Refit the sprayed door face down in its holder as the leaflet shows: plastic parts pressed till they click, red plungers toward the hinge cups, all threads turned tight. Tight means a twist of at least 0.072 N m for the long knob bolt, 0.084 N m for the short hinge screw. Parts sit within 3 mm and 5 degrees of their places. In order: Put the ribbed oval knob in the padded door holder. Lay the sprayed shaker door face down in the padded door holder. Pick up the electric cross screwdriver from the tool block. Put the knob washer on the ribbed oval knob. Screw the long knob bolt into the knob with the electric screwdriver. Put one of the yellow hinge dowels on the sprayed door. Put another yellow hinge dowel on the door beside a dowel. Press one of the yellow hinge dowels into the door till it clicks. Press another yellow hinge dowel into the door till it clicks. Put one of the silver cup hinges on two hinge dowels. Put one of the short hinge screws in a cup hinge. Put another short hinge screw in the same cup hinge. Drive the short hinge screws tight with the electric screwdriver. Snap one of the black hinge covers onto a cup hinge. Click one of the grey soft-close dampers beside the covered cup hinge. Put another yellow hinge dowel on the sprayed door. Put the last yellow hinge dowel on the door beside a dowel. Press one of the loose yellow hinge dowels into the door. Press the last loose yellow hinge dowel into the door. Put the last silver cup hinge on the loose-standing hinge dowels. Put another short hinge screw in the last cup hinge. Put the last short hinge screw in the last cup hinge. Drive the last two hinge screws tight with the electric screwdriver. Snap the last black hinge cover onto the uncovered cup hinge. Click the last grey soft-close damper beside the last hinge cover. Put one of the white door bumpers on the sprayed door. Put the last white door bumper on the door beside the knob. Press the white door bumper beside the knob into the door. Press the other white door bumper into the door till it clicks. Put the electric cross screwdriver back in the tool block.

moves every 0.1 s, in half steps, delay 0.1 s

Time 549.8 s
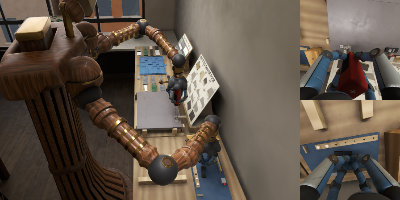C535 R576759466500600500581500559005t500488678i512499678m501513677r489500678e510675385 L544723568501600500420501560035t500531676i526500676m499476676r471501676e485628652

L496496501500488500500
L496496501500488500500
L496496501500488500500
L498496501500488500500e503496497
L498496501500488500500
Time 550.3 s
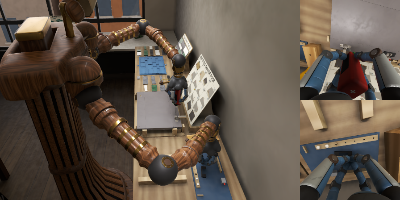C535 R576759466500600500581500559005t500488678i512499678m501513677r489500678e510675385 L544723568501600500413501550035t500531676i526500676m499476676r471501676e485628652

L498496501499490498500
L498496501499494498500
L496496501
hold
L496494501
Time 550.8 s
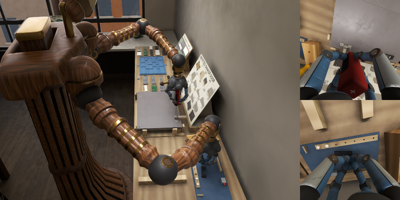C535 R576759466500600500581500559005t500488678i512499678m501513677r489500678e510675385 L544723568502600500410502545035t500531676i526500676m499476676r471501676e485627651

L498494501
L498496501
hold
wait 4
Li467499479m499531480r532501480
hold
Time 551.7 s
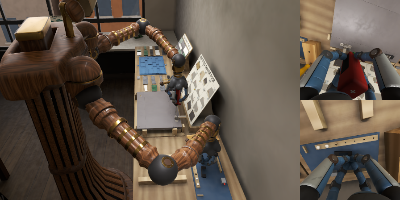C535 R576759466500600500581500559005t500488678i512499678m501513677r489500678e510675385 L544723568502600500411502545035t500531676i526500676m499476676r471501676e485627651

hold
L497476503
L494456513500498500500
L488458544e469476526
L481472579e449482543
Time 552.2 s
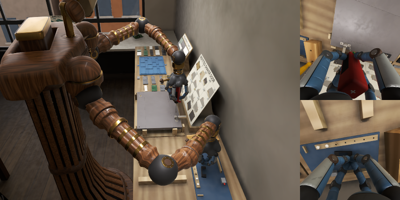C535 R576759466500600500581500559005t500488678i512499678m501513677r489500678e510675385 L543717570502600500410502544035t500531676i526499676m498476676r471501676e484625652

L475480598501498502500e439492551
L475482604e432492554
L476484606e429492550
L475484604e427494547
L474484602501498502500e433494538
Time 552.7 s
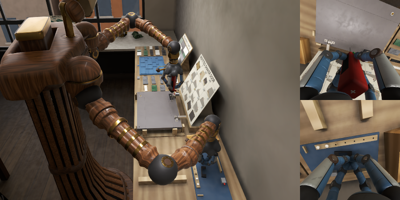C535 R576759466500600500581500559005t500488678i512499678m501513677r489500678e510675385 L537713597501600500410501543035t500531676i526499676m498476676r471501676e465621667

L476482602e433492534
L477482603e433496532
L475484604501498502500e437496526
L475484604501496502500e438496524
L477482603e440498521
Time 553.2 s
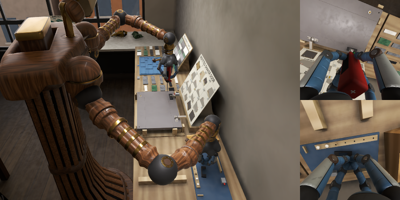C535 R576759466500600500581500559005t500488678i512499678m501513677r489500678e510675385 L531709625500600500409500542035t500531676i526499676m498476676r471501676e444619677

L476482602e446494515
L476482602503498501500e450498513
L476482600e453502512
L476482602502498499500i467500479m501531481r533499480e456498509
L474484602e464500506
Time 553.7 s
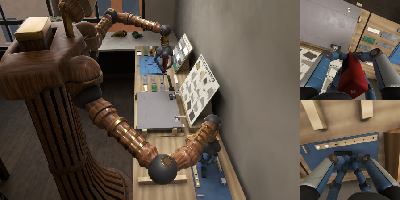C535 R576759466500600500581500559005t500488678i512499678m501513677r489500678e510675386 L525705654500600500408500540035t500531676i526499676m498476676r471501676e427618682

L474482602503498501500e468500505
L476482600e476504504
L476482600503498501500e478502504
L476482600e482502502
L477484599502498499500e488504502
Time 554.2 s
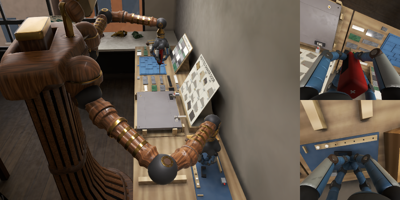C535 R576759467500600500581500559005t500488678i512499678m501513677r489500678e510675386 L519701683499600501408499539035t500530676i526499676m499476676r471501676e415618684

L480488588502496499500e494506502
L481494572e501506502
L489510540e507512502
L495522510e511514502
L499516496
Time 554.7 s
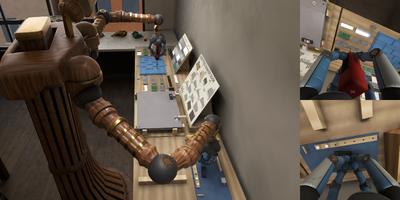C535 R576759467500600500581500559005t500488678i512499678m501513677r489500678e510675386 L514702702499600500407499537035t500530676i526499676m499476676r471501676e412620684

hold
hold
L499494496
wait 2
L498496494
L499494492
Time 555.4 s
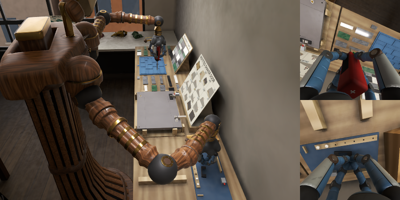C535 R576759467500600500581500559005t500488678i512499678m501513677r489500678e510675386 L515704701499600501407499537035t500530676i526499676m499476676r471501676e412621685

hold
hold
hold
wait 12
R499516496
R499532496
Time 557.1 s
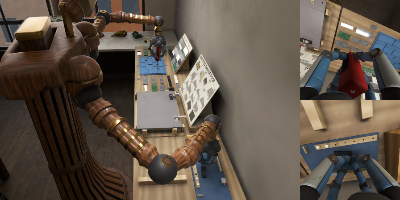C535 R576759467500600500581500559005t500488678i512499678m501513677r489500678e510675386 L515704701499600501407499537035t500530676i526499676m499476676r471501676e412621685

R499534496e506510511
R501526496e505506509
R501520496499498498500
R499516496
R506510498500500500500
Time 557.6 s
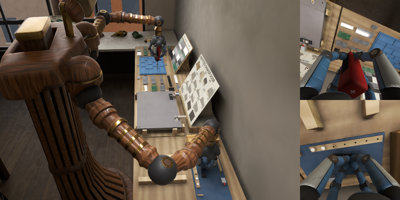C535 R576767466500600500581500559005t500488678i512499678m501513677r489500678e510678387 L515703701499600501407499537035t500530676i526499676m499476676r471501676e412621685

R515502499
R512502498t500505497i493499496m500494497r507499496
R505500496t500502499i497499498m500498499r503499499 Li467501478m500531480
R501488497r502499499
R499474498t500501499
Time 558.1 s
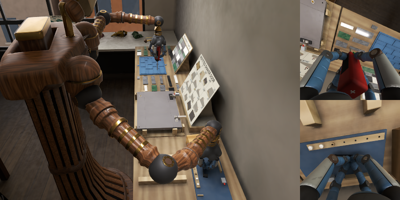C535 R579768466500600500581501559004t500489678i512499678m501512677r489500677e511678388 L515704701499600501407499537035t500530676i526499676m499476676r471501676e412621685

R497464499
R497460499
R499466496
R499478496
R499490498
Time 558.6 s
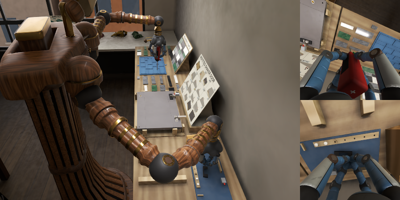C535 R579759466500600500580500559005t500488678i512499678m501513677r489500678e511675387 L515703701499600501407499537035t500530676i526499676m499476676r471501676e412621685

R497496499
hold
Rr503499499
hold
hold
hold
Rt500503499
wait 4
R500500494
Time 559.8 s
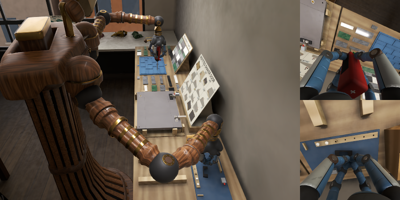C535 R579758466500600500581500559005t500488678i512499678m501513677r489500678e511674387 L515703701499600501407499537035t500530676i526499676m499476676r471501676e412621685

hold
hold
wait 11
Lm499530480r533501479
hold
hold
